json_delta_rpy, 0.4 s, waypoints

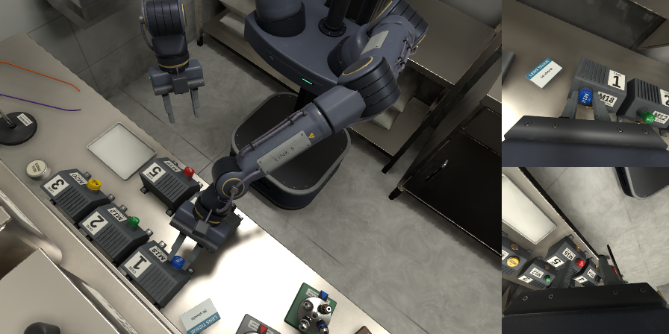R 563 -60 165, 19 31 -93, -86 51 0, 50. L 802 157 74, 70 0 -71, 19 -96 19, 26. Camera 893 351 840, -42 -26 -87, -64 77 8

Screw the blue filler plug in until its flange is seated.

{"right": {"position": {"x": -0.2, "y": -0.1, "z": 0.1}}, "left": {"position": {"x": 1.7, "y": 0.1, "z": 1.2}, "rotation": {"roll": 31.0, "pitch": 8.9, "yaw": -31.4}, "grip": 0.00}}
